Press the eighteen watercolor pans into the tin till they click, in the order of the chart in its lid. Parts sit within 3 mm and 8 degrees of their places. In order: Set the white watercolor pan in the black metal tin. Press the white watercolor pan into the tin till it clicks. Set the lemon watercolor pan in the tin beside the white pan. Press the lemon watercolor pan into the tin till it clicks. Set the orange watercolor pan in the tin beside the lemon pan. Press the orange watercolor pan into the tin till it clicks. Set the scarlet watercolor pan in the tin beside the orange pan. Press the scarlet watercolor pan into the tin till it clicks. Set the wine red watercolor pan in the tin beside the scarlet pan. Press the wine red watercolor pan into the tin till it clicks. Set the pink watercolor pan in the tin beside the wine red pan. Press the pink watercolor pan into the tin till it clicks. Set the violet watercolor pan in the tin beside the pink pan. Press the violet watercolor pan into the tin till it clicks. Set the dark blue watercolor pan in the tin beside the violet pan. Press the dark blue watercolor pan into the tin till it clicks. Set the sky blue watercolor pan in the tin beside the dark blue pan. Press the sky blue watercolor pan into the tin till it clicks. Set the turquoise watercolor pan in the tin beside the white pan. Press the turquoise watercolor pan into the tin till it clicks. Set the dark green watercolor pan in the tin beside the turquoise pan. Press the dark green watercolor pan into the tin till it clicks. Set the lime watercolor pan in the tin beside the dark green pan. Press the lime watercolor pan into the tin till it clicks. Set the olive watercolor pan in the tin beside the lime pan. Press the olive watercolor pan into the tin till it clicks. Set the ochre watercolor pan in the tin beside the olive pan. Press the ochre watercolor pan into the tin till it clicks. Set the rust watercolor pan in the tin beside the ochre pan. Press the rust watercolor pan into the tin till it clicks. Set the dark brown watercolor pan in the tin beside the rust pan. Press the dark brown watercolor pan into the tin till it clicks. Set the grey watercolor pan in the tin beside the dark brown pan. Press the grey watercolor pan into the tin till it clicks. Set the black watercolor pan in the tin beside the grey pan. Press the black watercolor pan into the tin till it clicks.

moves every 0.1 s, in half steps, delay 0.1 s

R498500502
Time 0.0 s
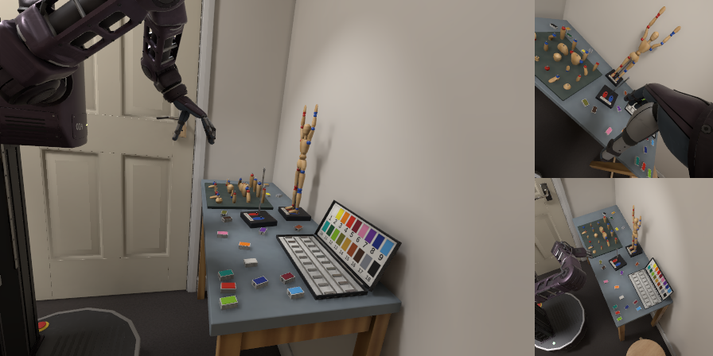C513 R448518431500600500593500537081t513490603i518589604m503590605r489590602l476588586e448447363

Rm500499500
Ri498500500m500484499r500491501l500498501
Ri496500500m500463488r500464495l502480506
Ri496500500m501452468r502446473l505455497
Ri497500500m502463463r502455456l506448474
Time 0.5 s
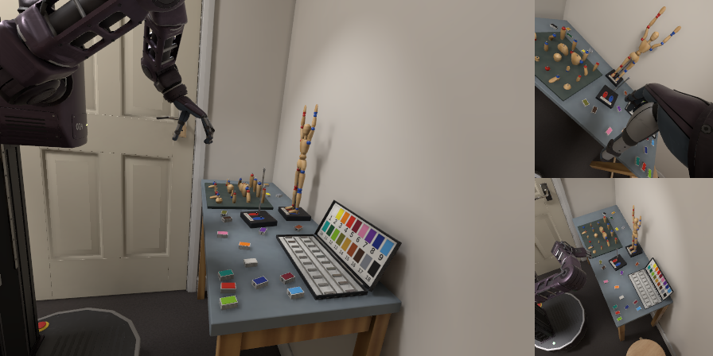C513 R448518431500600500593500537074t513490603i515589604m503564600r489568602l477577590e448447363

Rm502482471l504465460
Rm501495487
Rm500498494l500499486
Rt500501500i500499500m500500496r500500495l500501495
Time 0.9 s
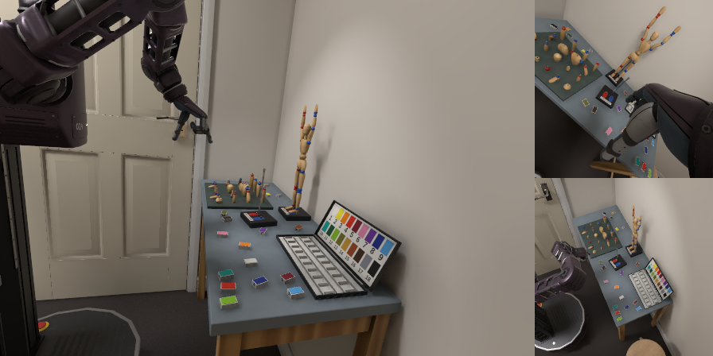C513 R448518431500600500593500537061t513490603i513589604m505536566r491533560l482533553e448447363

R505508493t500511501i500489501e499500494
R518522483t500512501i500487501e504508483
R536542467t500515501i500485501e511526466
R550558454t500513500i500487500
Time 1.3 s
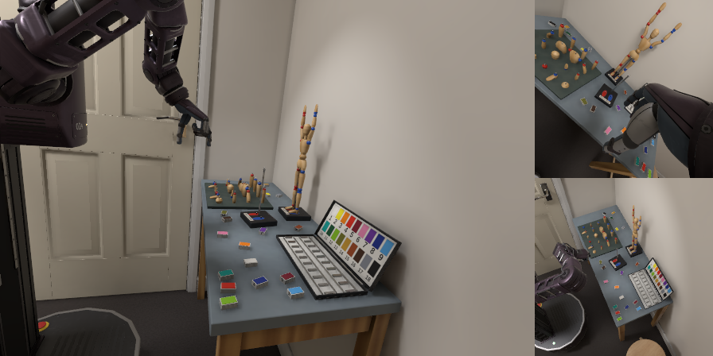C513 R450521428500600500593500537045t513500604i513578605m505537563r491533556l482533550e448448362

R559570445t500509500i500497500
R564574442t500514499i500487499m500500499r500501499l501500499
R562574442t500504500i500496500m500500499r500501500l501500500e514578429
R561572445t500503500i500495500m500500499e509594424
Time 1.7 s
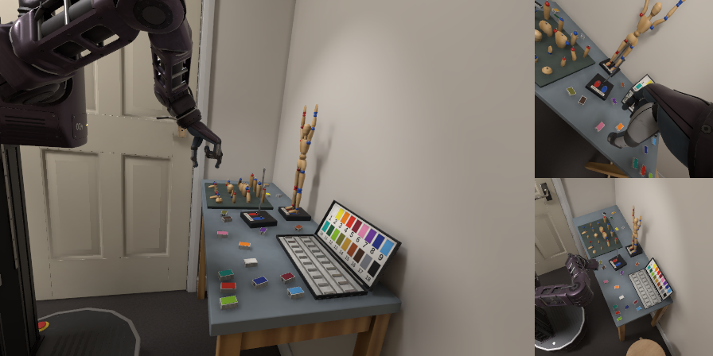C513 R463535418499600500593501537026t513513604i513566605m505537562r491534555l482533550e452459350

R562572442t501519496i502481496m500500499r500500499l500500499e500602419
R562572440t500499500i500501500m500500501r500499500l500499500e489596427
R562572440e483578440
R562572442r500500501l500500501e481570450
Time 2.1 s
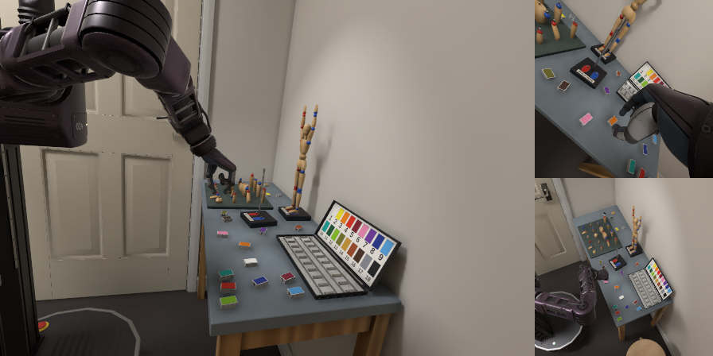C513 R475550406499600500593501537013t513522603i514557604m505537562r492534555l482533549e453477336

R563572444e482556460
R562574442500502498500
R560570443
R562572442
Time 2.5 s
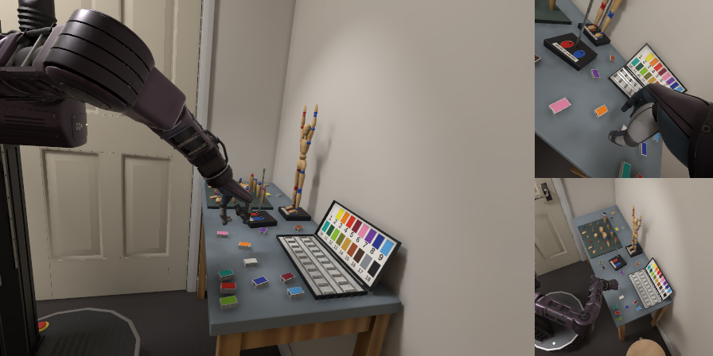C513 R488565395499600500593501537025t513513604i513565605m505537563r492534556l482533550e450489328

R554562452e493536491
R541548462
R523534476
R509526491
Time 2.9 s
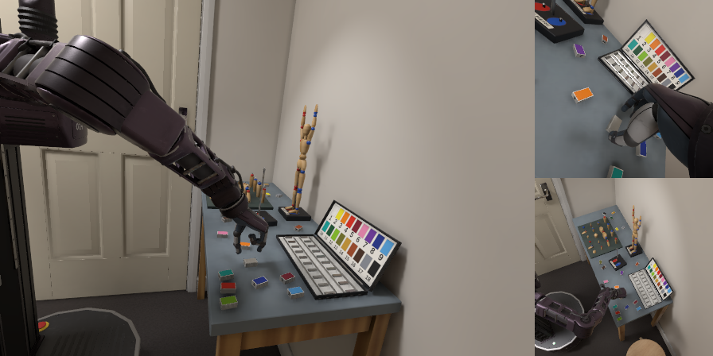C513 R498576386500600500593500537025t513513604i513565605m505537563r492534556l482533550e449496327

R500518500
hold
hold
R498498502
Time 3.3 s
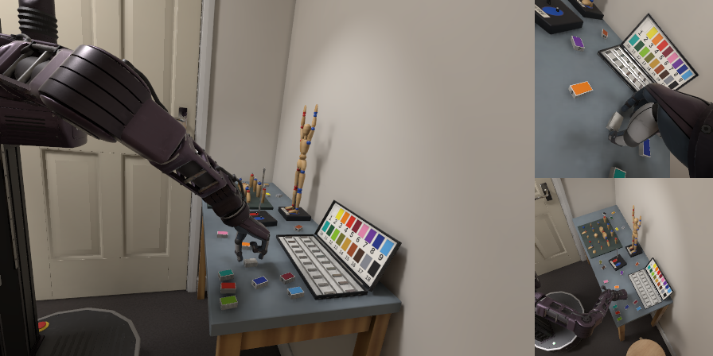C513 R499580385500600500593500536025t513513604i513565605m505537563r492534556l482533550e449498327

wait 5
R498498502
hold
hold
Rt500502500
R498508502t500505500i500496500
R498516502500502500500t500505500
R498516500t500505500i500496500
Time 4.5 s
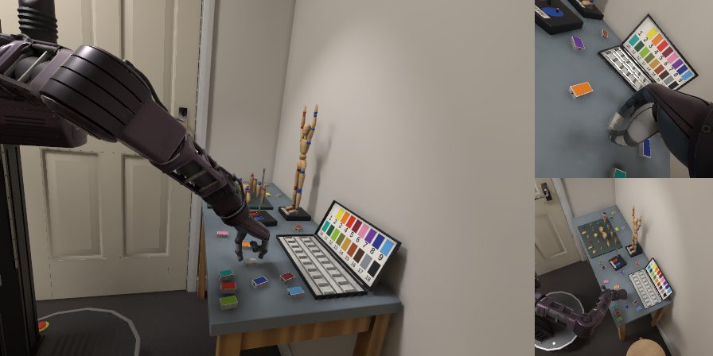C513 R499580385500600500593500536023t513515604i513564605m505537563r492534556l482533550e449498328

R498508500t500504500i500496500
R500502500t500504500i500496500
R500498502t500504500
R498484500t500502500i500498500
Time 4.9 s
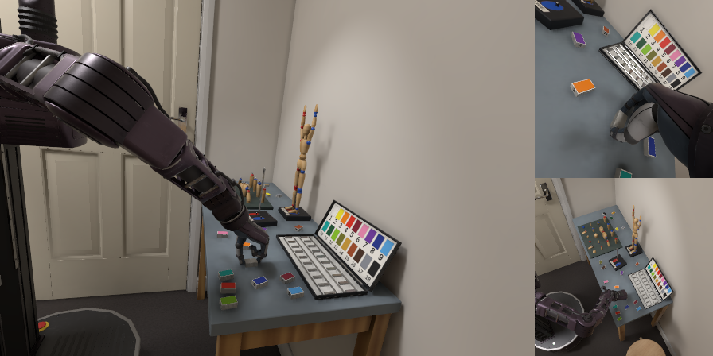C513 R499582385500600500593500536017t513519605i513560605m505537563r492534556l482533550e450500328

R496468499t500506499i500494499m500500498r500500498l500500499
R491464481500506500500t501510497i501489497m500500497l500500498
R484468460500512500500t501511497i501489497r500500497l501500498
R472472429500520500500t501513497i502487497m500500497l501500498
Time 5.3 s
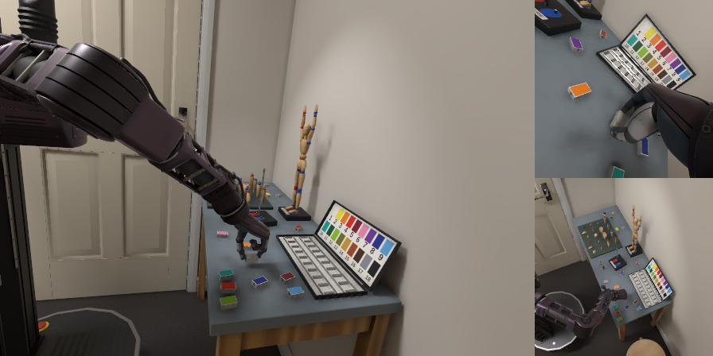C513 R499578384500600500594500535015t513520605i513559605m505537561r492534554l482533549e448497326

R462474406500526500500i501488497m500500497r500500498l501501498
R458480393500528500500r500500498
R458486391500530500500m500500497r500500498l500500498
R458492389498530500500
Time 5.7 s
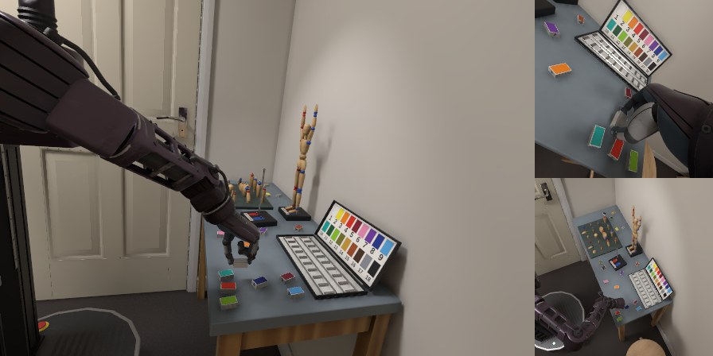C513 R493573367500600501598500519014t513521604i513558605m505537557r492534552l482534547e437496312

R456492391498530500500m500500498r500500498l500500498
R458492389500530500500m500500498r500500498
R459492395500530500500
R468494418500524502500t500512497m500501498r500501498l500501498
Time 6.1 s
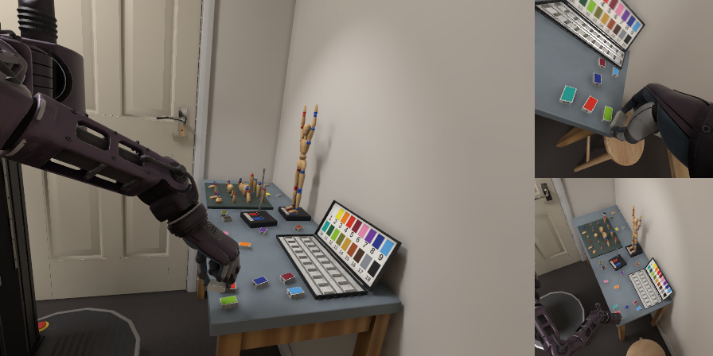C513 R485571344500600500600500498014t513521604i512558605m505537555r492534550l482534545e420495301

R478496449498514502500e453502485
R491498477498506500500
hold
hold
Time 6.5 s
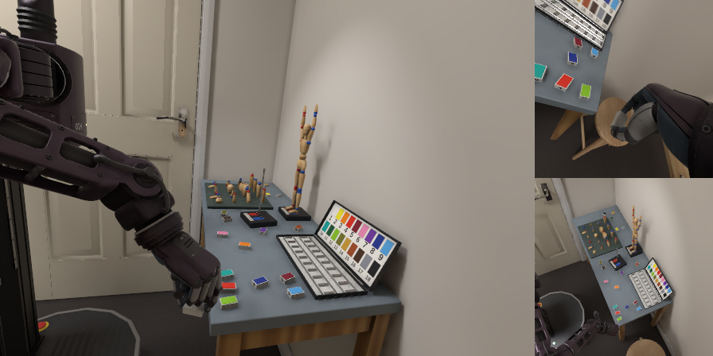C513 R480570332500600500599500486015t512521604i512558605m505538553r492534548l482535543e410495296

Rr500501499
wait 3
R500500502
hold
hold
B503500504
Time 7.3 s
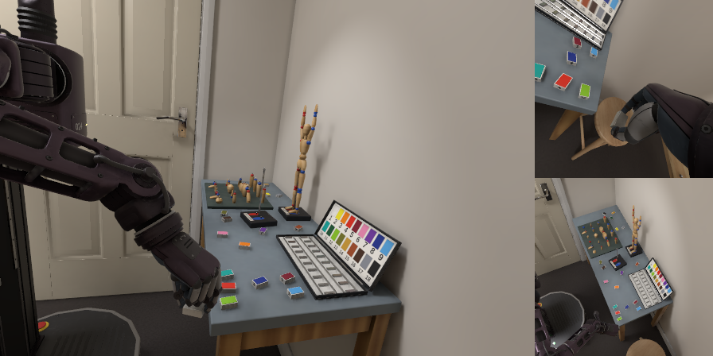C513 R480570332500600500599500486015t512521604i512558605m505538553r492535547l482535543e410495296

B510501515
R503500504 B521503531
B531505547
B540506559
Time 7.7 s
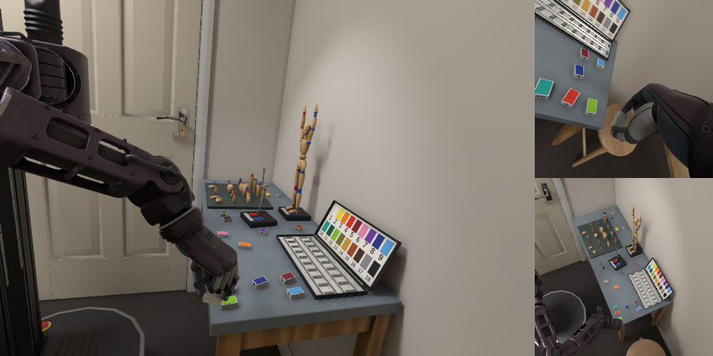C513 R488570342500600500600500492015t512521604i512558605m505538553r492535547l482535543e418495301

B546507567
B548508570
B547508571
B543508566
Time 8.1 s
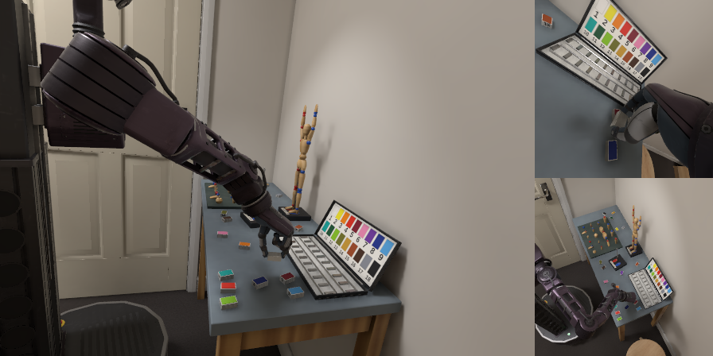C513 R515570381500600500599500512015t512521604i512558605m505538553r492535547l482535543e452495325

B538507557
B531505545
B520502530
B509501514
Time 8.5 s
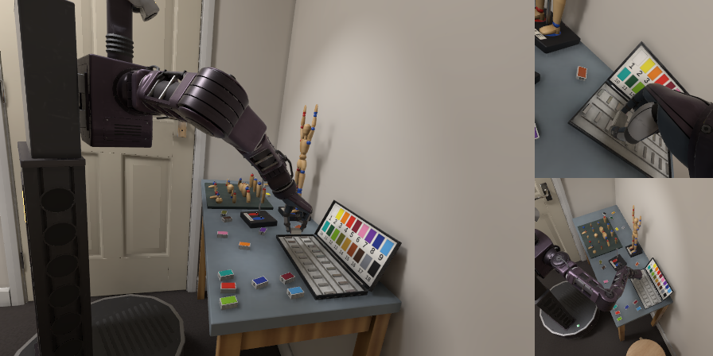C513 R529570415500600499596500527015t512521604i512558605m505538553r492535547l482535543e477495352

hold
hold
hold
hold
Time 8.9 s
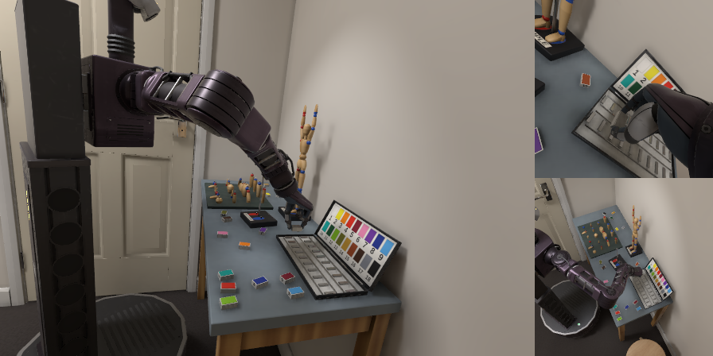C513 R529570417500600500596500528015t512521604i512558605m505538553r492535547l482535543e480495356

R512508512
R525514521
R539524531500502500500
R546528536
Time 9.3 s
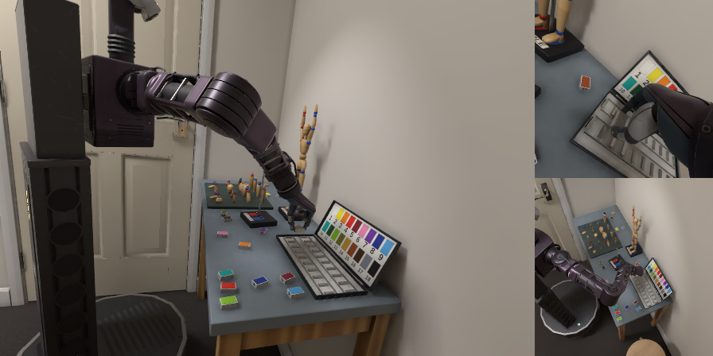C513 R532572420500600500596500528015t512521604i512558605m505538553r492535547l482535543e482495359

R539524531500502500500
R525516521
R509514509
R500518502
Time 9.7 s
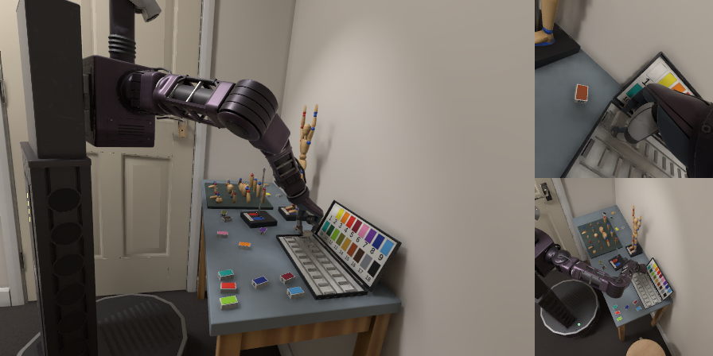C513 R539577425499600500596501527015t512521604i512558605m505538553r492535547l482535543e490496368

R498514500
hold
hold
hold
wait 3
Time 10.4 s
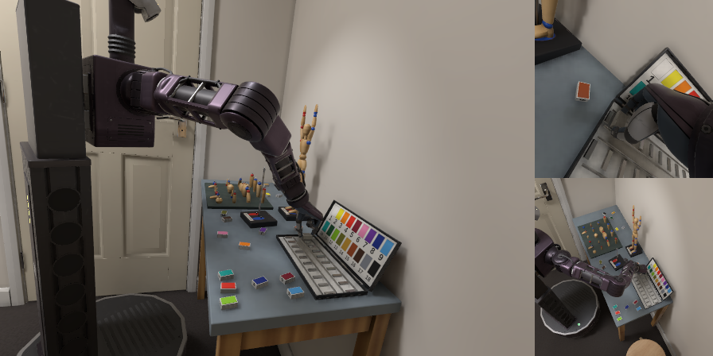C513 R539579425500600500596500527015t512521604i512558605m505538553r492535547l482535543e491496369

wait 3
R500498498t499512497i502488497r499501500
hold
hold
R498500502
hold
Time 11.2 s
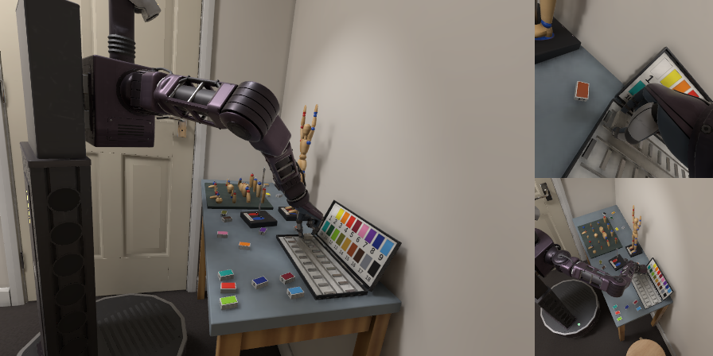C513 R539579425500600500596500527015t510521604i513558605m505538553r491536547l482535543e491496369

R499500504500502500500t502512497
R499500506500504500500
R499500508
hold
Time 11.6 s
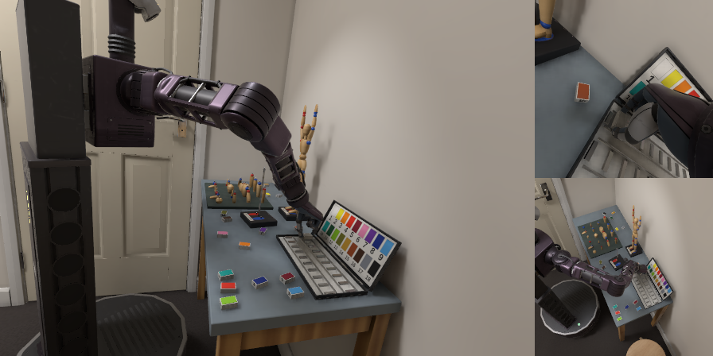C513 R539579425500600500597500526015t511521604i513558605m505538553r491536547l482535543e491496370

R498500502
hold
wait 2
R498506502500504500500t501506499i501494499
R498512502500508498500t499500500i500499500
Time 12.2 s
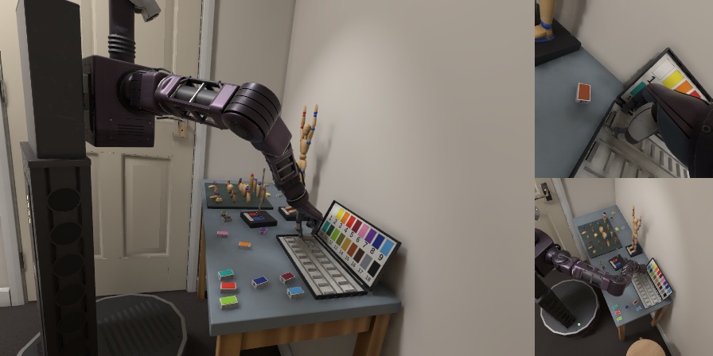C513 R539580426500600500597500525015t511521604i513558605m505538553r491536547l482535543e491496370

R498510500t500498500i500502500
R498502500t500496500i500504500
R498486500t501493500i500506500m500499502r500500501l500500501
R494474499t502494500i500506500m500500505r500499504l500499503
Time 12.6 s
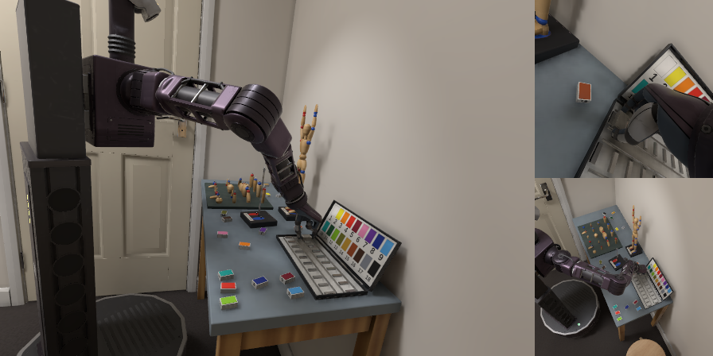C513 R539581426500600500598500522019t510518604i513561605m505538553r491536547l482535543e492497371

R475474496t502496500i500503500m500500505r500499503
R460488490t501499500m500500505r500498505l501498504
R464500491m500500504r500500503l500500503
R481510495m500499504r500501503
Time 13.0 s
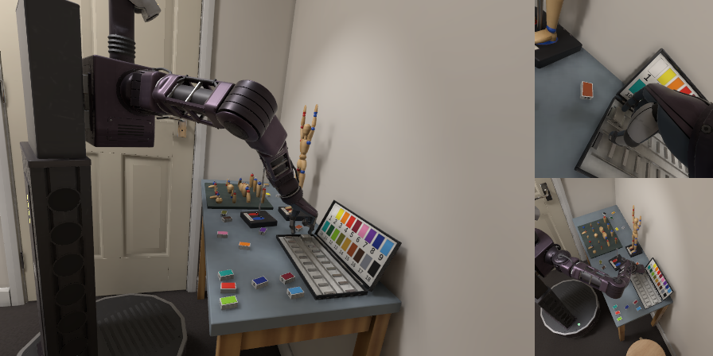C513 R534577424501600500598499522026t512513604i513566605m505537559r491534552l482533547e489496367

R490524499r500500502l500500501
R494536499l501500501
R492546497
R493548497r500500501l501500501
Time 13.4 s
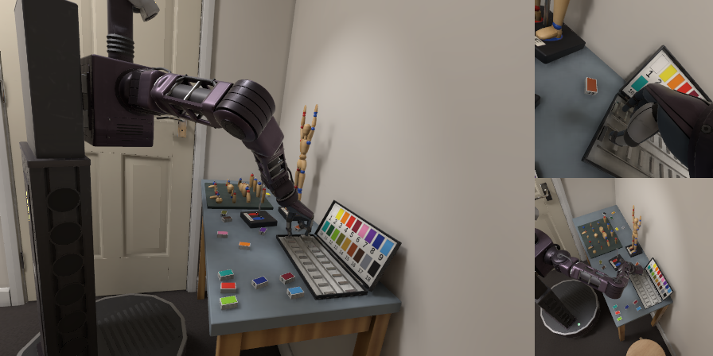C513 R533579424503600501597497522026t512513604i511566604m505536562r491534554l482533549e489496367

R497518496r500500501
R502484502i502497502
R500464514495494511500i502496502
R488448530497486507500
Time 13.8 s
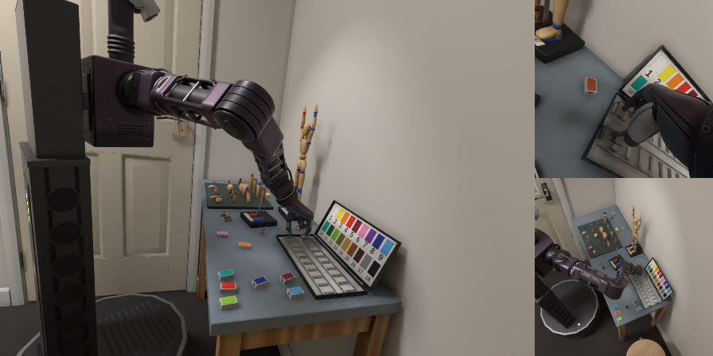C513 R533578424502600500597498522026t512513604i513566605m505536562r491534555l482533550e489496366

R475432548498476502500
R469424563500468500500i499501500
R468430575500464500500
R468444583500466502500
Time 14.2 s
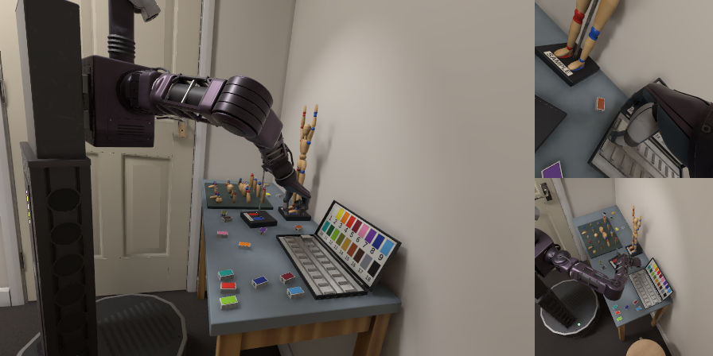C513 R528565434501600500592500539025t512513604i513565606m505536562r491534555l482533550e488495365

R465456594500464502500
R464468598500464500500
R460476603500462500500
R458482603500462500500
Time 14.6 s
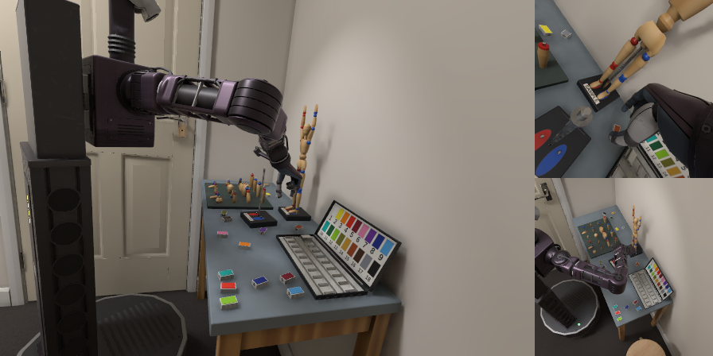C513 R521557452500600499580500561025t512513604i512565606m505536562r491534555l482533550e493494372

R458488603500462500500
R460494601502462500500e533490576
R464496600502462500500
R466496602500462500500
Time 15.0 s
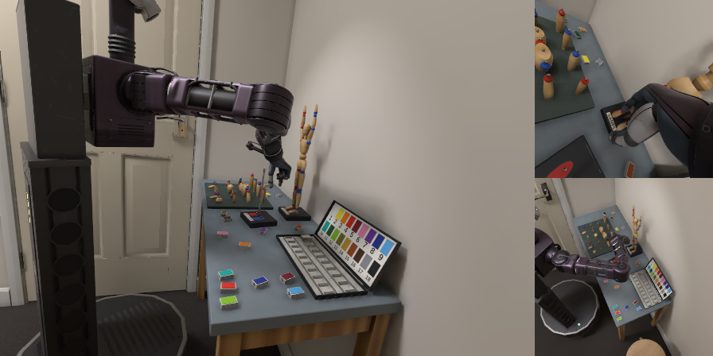C513 R513555472500600500561500579025t512513604i512565606m505536562r491534555l482533550e500493386

R471498605500462500500
R476498611500462500500
R482500612502462500500
R488502613502464500500
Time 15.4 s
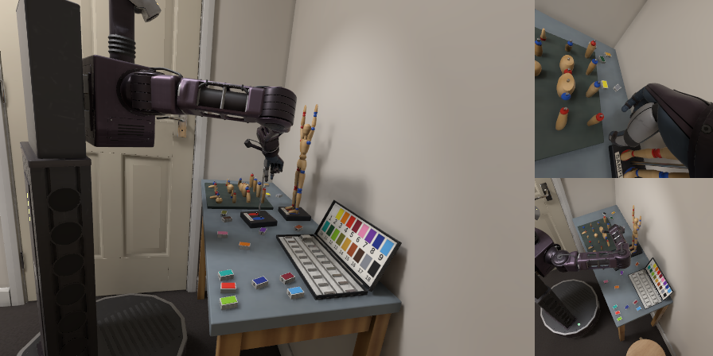C513 R507554494500600499538501592025t512513604i512565606m505536562r491534555l482533550e504491405

R494506614502466500500
R498512611500468500500
R500530601500470500500
R505546590502470500500
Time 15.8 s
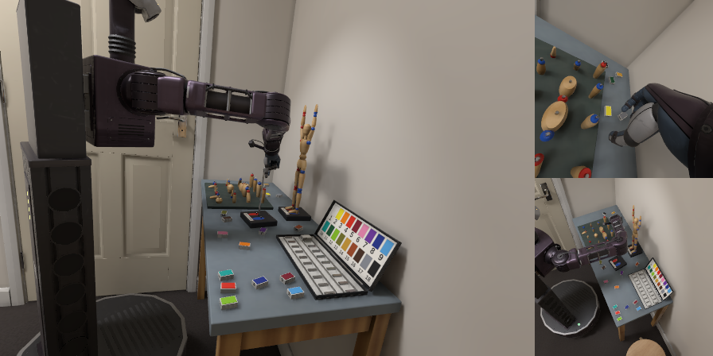C513 R506556516500600499515501599025t512513604i512565606m505536562r491534555l482533550e503492426

R511570565502472498500
R517586546502472498500
R516580526500478498500
R512564512500484500500
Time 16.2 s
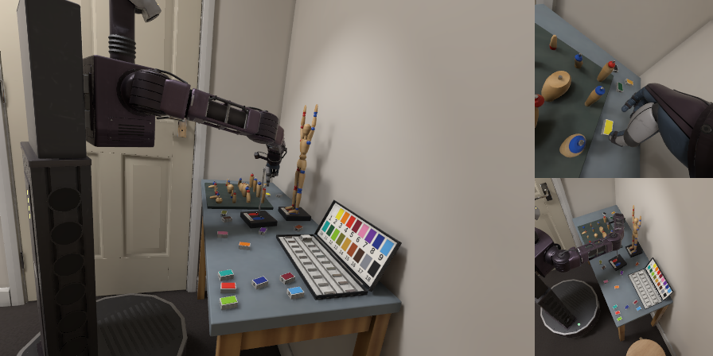C513 R508570529500600500495500600025t512513604i512566606m505536562r491534555l482533550e496505443

R507544503
R502532498
R500518498
hold
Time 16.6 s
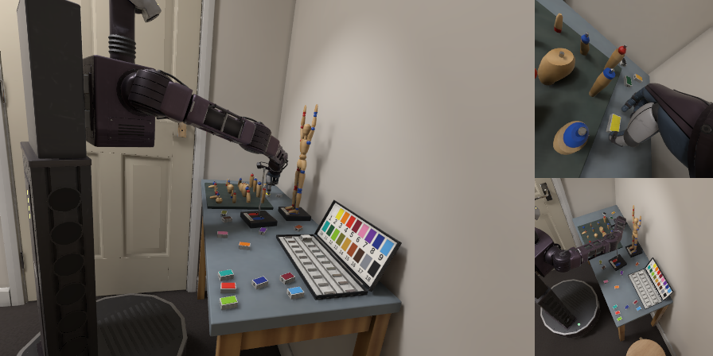C513 R510579530500600500490500600025t512513604i512566606m505536562r491534555l482533550e491514449

hold
hold
R498498498
hold
hold
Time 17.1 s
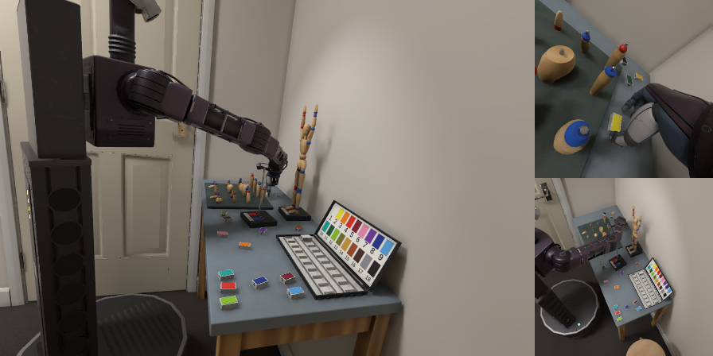C513 R510579530500600500490500600025t512513604i512566606m505536562r491534555l482533550e491514449

hold
R498508498t500505500i500494499
R498516498500498500500
R498518498i500494500
R498510500t500504500i500495500
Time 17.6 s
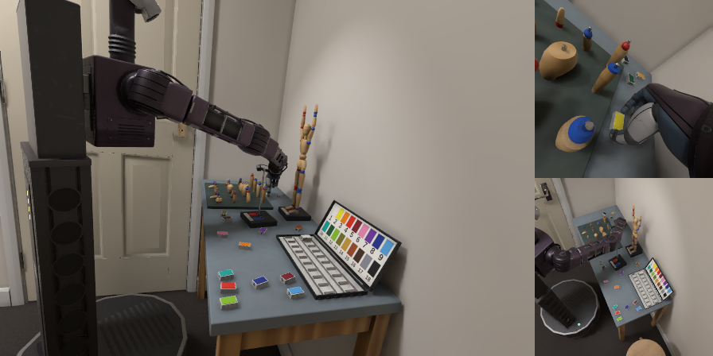C513 R510581530500600500490500599019t512517604i512561605m505536562r491534555l482533550e490515449

Rt500504500
R498496500t501500500i500498500
R498484500t501505499i501495499
R498466498t501509498i502490498m500500498r500500498l500500498e517472490
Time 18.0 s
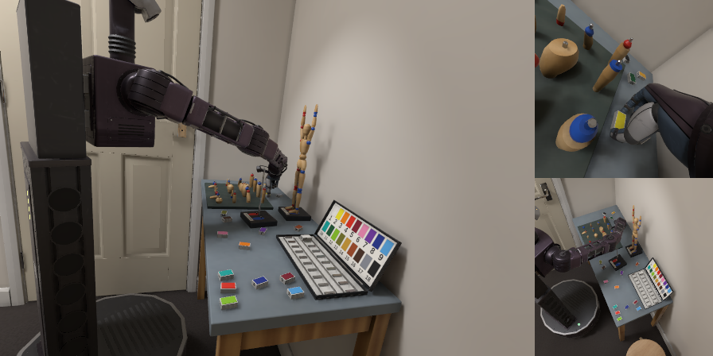C513 R510582530500600500489500599018t513518605i512559606m505536562r491534555l482533550e490516450

R495452497500506498500t501512497i502488497m500500497
R491444491500512500500r500500498
R486428484500520500500t500512498i501488497m500500497r500500498l501500498
R480412475500526500500m500500497r500500498
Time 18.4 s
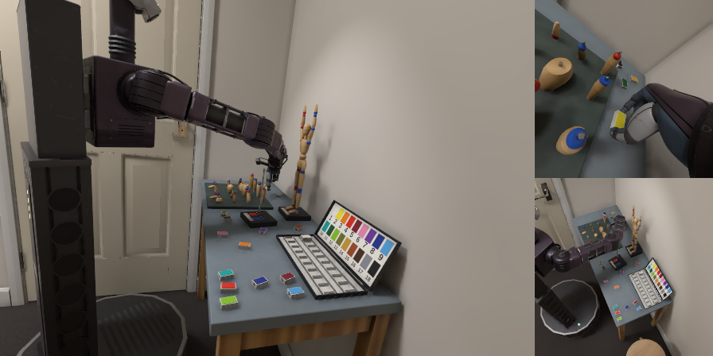C513 R509572529500600500495500600015t513519604i513558605m505536559r491534553l482533548e494509446

R478406463500530500500r500500498l501500498
R475408455500532502500m500500497r500500498l500500498
R474410447500532502500e518422441
R473412441500532502500t501512497m500500498r500500498l500500498e511426440
